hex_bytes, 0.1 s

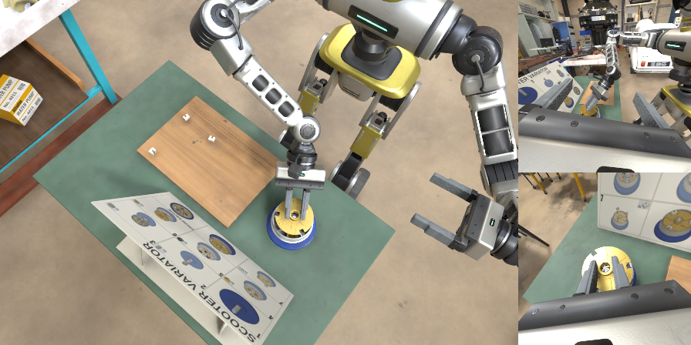R 113 910 278, -6 66 -75, -100 1 8, 25. L 338 695 243, -83 7 56, 55 30 78, 110. Base. Camera 1002, 3 92 39, 100 -3 0

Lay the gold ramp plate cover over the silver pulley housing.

7D880182480B7FE7F6FF8800800800800800800000800800800
